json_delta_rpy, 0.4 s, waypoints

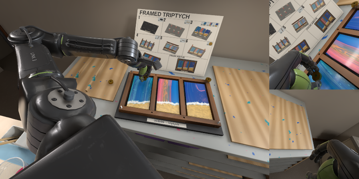R 442 -265 211, -1 0 -100, 100 1 -1, 28, tips 15 25 124, 24 68 126, 6 69 125, -10 40 66, -21 39 60. L 386 355 76, 0 0 -100, -96 -29 0, 18, tips 15 -30 124, 24 -64 125, 6 -63 125, -10 -43 56, -22 -42 51. Base. Head 49 50. Camera 71 59 497, 42 49 -77, 76 -65 0

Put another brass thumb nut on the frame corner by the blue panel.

{"right": {"position": {"x": 0.7, "y": -0.6, "z": -0.5}, "rotation": {"roll": 0.1, "pitch": 0.0, "yaw": 0.0}, "thumb": {"thumb_x": 0.1, "thumb_y": 0.0, "thumb_z": 0.0}, "index": {"index_x": -0.2, "index_y": 0.0, "index_z": -0.4}, "middle": {"middle_x": 0.0, "middle_y": -0.2, "middle_z": 0.3}, "ring": {"ring_x": -0.1, "ring_y": 0.0, "ring_z": -0.5}, "little": {"little_x": -0.5, "little_y": 0.0, "little_z": -0.8}}, "left": {"position": {"x": 40.9, "y": -141.0, "z": -0.8}, "rotation": {"roll": 0.2, "pitch": 0.2, "yaw": 9.7}, "grip": 0.04, "thumb": {"thumb_x": 1.0, "thumb_y": -11.1, "thumb_z": -3.0}, "index": {"index_x": -1.0, "index_y": 5.5, "index_z": -1.6}, "middle": {"middle_x": -0.1, "middle_y": 4.8, "middle_z": -1.8}, "ring": {"ring_x": -0.1, "ring_y": -0.3, "ring_z": -0.2}, "little": {"little_x": 0.4, "little_y": 0.0, "little_z": 0.0}}, "head": {"pan": -0.1, "tilt": 0.0}}
